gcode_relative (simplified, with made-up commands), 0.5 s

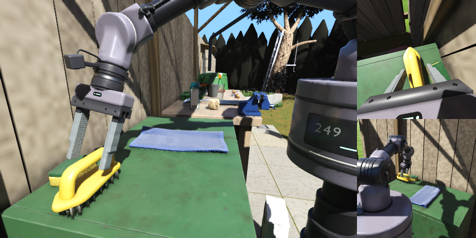R 705 -228 78, 35 11 -93, 66 -73 17, 65. Camera 727 156 251, -51 -82 -26, -85 53 -1

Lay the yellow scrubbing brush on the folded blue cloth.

G91 G1 X6.6 Y2.2 Z-16.7 A0.2 B-0.4 C-0.4 S65.4
